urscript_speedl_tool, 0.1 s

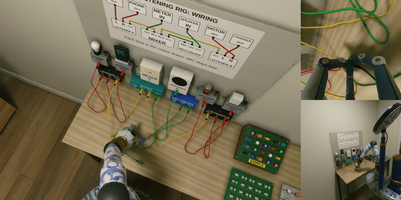R -77 1227 322, 25 82 51, -38 57 -73, 1, tips 0 -2 126, 11 2 134, -11 3 134. Base. Camera 1282, 1 93 38, 100 -1 0

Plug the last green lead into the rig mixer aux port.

speedl(in_tool([-0.001, 0.046, 0.064, 0.00, 0.00, 0.00]), a=5)
rq_move(255)
set_thumb([0.000, 0.000, 0.000])
set_index([0.000, 0.000, 0.000])
set_middle([0.000, 0.000, 0.000])
set_base([0.000, 0.000, 0.00])
